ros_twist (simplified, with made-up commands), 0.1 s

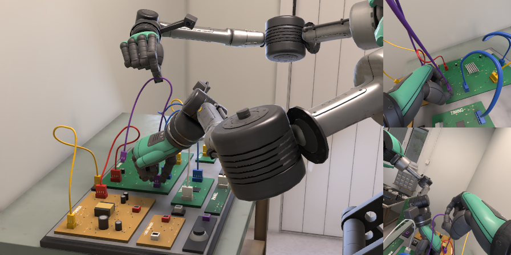R 520 17 253, -35 59 -72, -5 76 65, 0, tips 18 38 106, 20 51 108, 6 44 66, -10 42 59, -21 41 54. L 524 17 49, 6 -36 -93, -99 -12 -2, 0, tips 15 -35 124, 16 -55 125, 7 -45 64, -10 -43 56, -22 -42 51. Base. Camera 183 1012 514, 25 -91 -32, -97 -26 0

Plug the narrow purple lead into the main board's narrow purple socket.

right_twist: {linear: {x: 0.000, y: 0.000, z: 0.000}, angular: {x: 0.00, y: 0.00, z: 0.00}}
right_gripper: {position: 0.000}
right_thumb: {thumb_x: 0.000, thumb_y: 0.000, thumb_z: 0.000}
right_index: {index_x: 0.000, index_y: 0.000, index_z: 0.000}
right_middle: {middle_x: 0.000, middle_y: 0.000, middle_z: 0.000}
right_ring: {ring_x: 0.000, ring_y: 0.000, ring_z: 0.000}
right_little: {little_x: 0.000, little_y: 0.000, little_z: 0.000}
left_twist: {linear: {x: 0.000, y: 0.001, z: -0.010}, angular: {x: 0.00, y: 0.00, z: 0.00}}
left_gripper: {position: 0.000}
left_thumb: {thumb_x: 0.000, thumb_y: 0.000, thumb_z: 0.000}
left_index: {index_x: 0.000, index_y: 0.000, index_z: 0.000}
left_middle: {middle_x: 0.000, middle_y: 0.010, middle_z: -0.005}
left_ring: {ring_x: 0.000, ring_y: 0.001, ring_z: -0.012}
left_little: {little_x: 0.000, little_y: 0.000, little_z: 0.000}
cmd_vel: {linear: {x: 0.000, y: 0.000}, angular: {z: 0.00}}
